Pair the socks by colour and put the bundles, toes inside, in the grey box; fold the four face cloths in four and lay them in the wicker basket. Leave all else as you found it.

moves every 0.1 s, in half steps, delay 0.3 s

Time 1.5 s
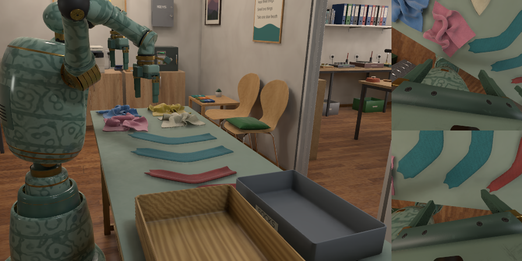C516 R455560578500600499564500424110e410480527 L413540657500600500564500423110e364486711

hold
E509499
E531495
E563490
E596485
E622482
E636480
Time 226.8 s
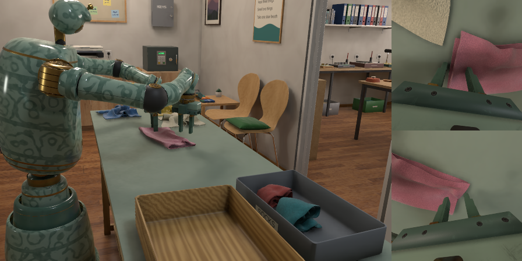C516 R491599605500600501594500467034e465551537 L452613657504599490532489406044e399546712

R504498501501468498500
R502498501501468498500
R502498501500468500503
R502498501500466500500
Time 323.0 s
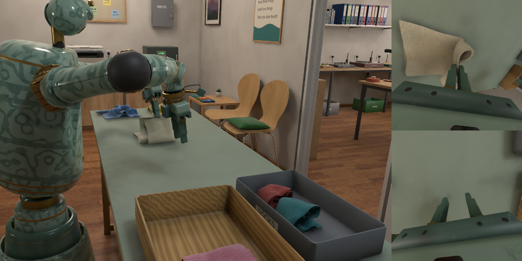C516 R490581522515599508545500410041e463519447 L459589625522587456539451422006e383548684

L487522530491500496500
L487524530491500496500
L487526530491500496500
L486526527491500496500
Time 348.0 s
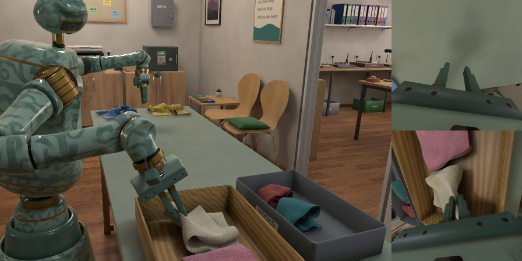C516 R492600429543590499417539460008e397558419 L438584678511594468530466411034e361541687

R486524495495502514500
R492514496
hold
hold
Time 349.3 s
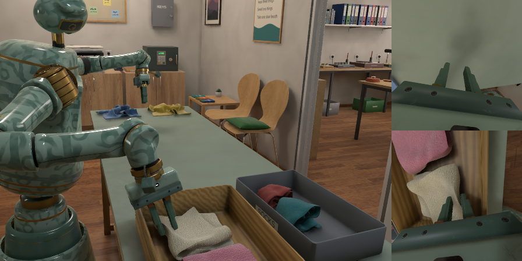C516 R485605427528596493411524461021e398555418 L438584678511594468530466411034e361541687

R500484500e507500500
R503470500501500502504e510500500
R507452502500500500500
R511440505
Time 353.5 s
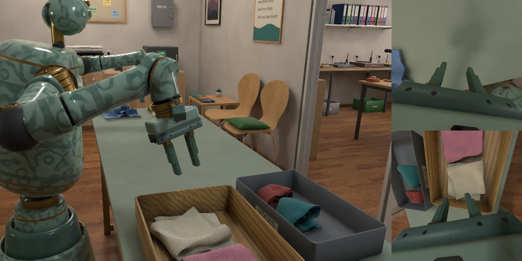C516 R496572438528596497421521442042e416543417 L434584686504596471506471404048e361541687

R501492528498472501500 L477504531510530499500
R502494530497472503500 L475506530510530499504
R502496530497474503500 L475506530510530499500
R501496531497474503500 L477506531507530499505
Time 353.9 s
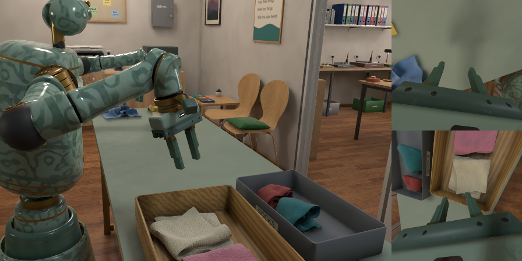C516 R497570444527596501435519427042e419542417 L429585693499597477482477404057e360541687

R501498534498474501500 L475508530507532499500
R502498536498472501500 L475508530510532499504
R501498534497472503500 L477508528510530499500
R502498536497472503500 L476508527507530499503
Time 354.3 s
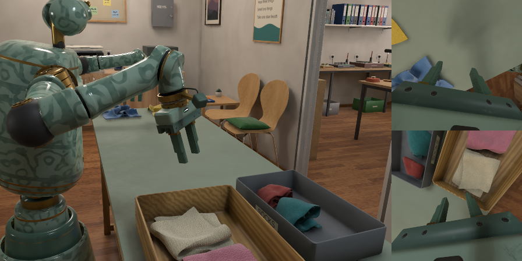C516 R497569451524597504451516414042e423540418 L424587700496599484460483410066e357541686

R502500538497472503500 L474508528506530498500
R502500538497470503503 L476510527505530496504
R502500541498468501500 L476514527505530496500
R501502544498468501500 L476516527505528496503
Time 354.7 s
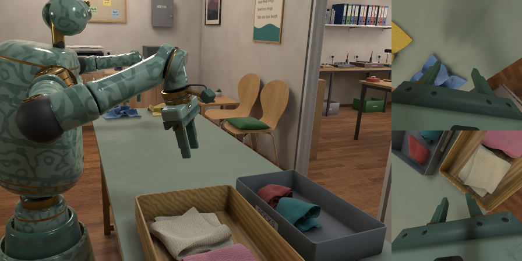C516 R498569459521598507471513405042e428538420 L418589706494599491439489421073e353541686

R501504547496468501500 L473518527503528495500
R501504547496468501500 L473520527503530495503
R501504550497468503500 L473522527505530496500
R502504551497468503500 L473522524505530496503
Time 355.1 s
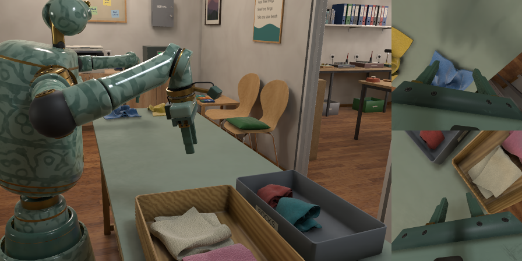C516 R498569468517598510494511401045e434536422 L413592712495600496423494437080e348539685

R502506554498470501500e536484519 L473522524503530495500
R502506551498472501500e533482519 L476522521503528495500
R501502531497482500500e521490511 L484512512503516497500
Re507498502 L493504504
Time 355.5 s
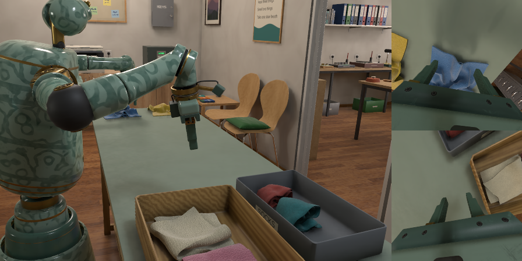C516 R499571480513599510518508402045e441533426 L407598718498600499410498456086e344537684

hold
hold
hold
hold
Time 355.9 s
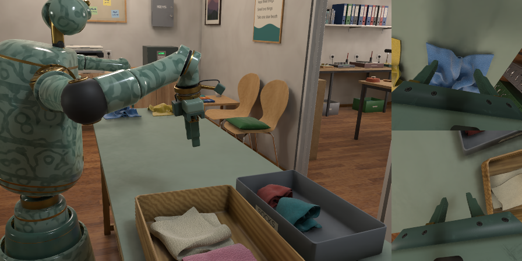C516 R500571485511599510529506404045e444532428 L405600721500600500406500465086e342536684

L494522490500500500511
L487544482500500500518
L488544486
L493536492
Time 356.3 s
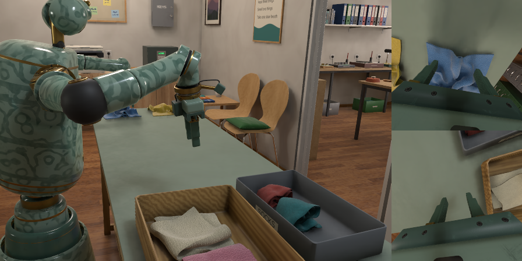C516 R500571485511599510529507404045e444532428 L404602720500600500406500465092e342536684

L496528495
L500520497
L500514500
L500510500
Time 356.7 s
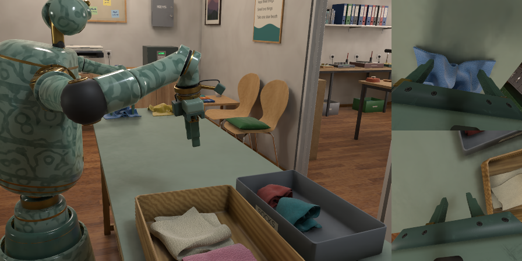C516 R500571485511599510529507404045e444532428 L402611718500600500406500465104e341536683

L499506498
hold
hold
R499500508500490500500 L513504475
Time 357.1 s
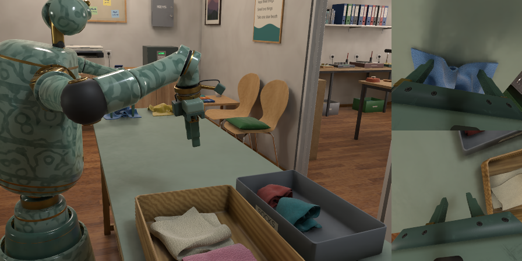C516 R499571485511599510529507404045e444532428 L402613718500600500406500465104e342536683

R499502517498480501500 L529504451
R499504520498478501500 L536504441
R497504518498480501500 L538504440
R497504518497480503500 L537504439
R497504518497478503500 L537504439
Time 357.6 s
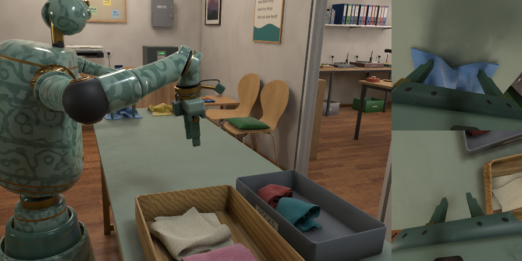C516 R499572488510599511538506408045e446531429 L406613711500600501406500465104e342537684

R499504520498478501500 L535504437
R499504517498478501500 L534504438
R497504518498478501500 L534504438
R497504518498480501500 L535504437
